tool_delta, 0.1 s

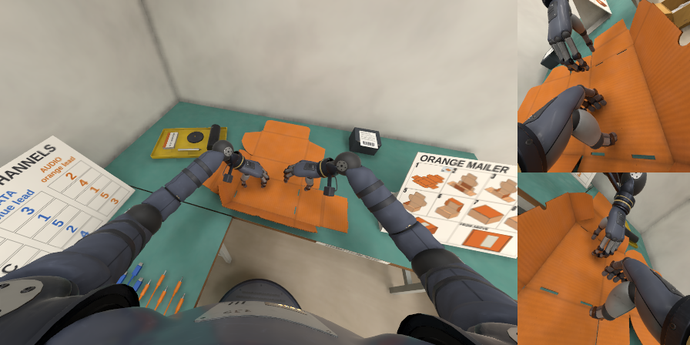R 153 572 395, -6 99 10, -89 -10 44, 69, tips 15 6 125, 21 90 126, 4 89 125, -12 90 122, -27 92 108. L -19 614 420, -1 100 0, -100 -1 -5, 59, tips 15 -9 124, 21 -83 125, 4 -83 125, -12 -84 122, -28 -86 109. Base. Head 5 52. Camera 631, 0 78 62, 100 0 0

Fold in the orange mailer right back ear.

R474485496487491510482t500510500i500489500m500488500r500488500l500488501 L501502510497501500502t500500500i500499500m500498500r500501500l500500500 B500500500
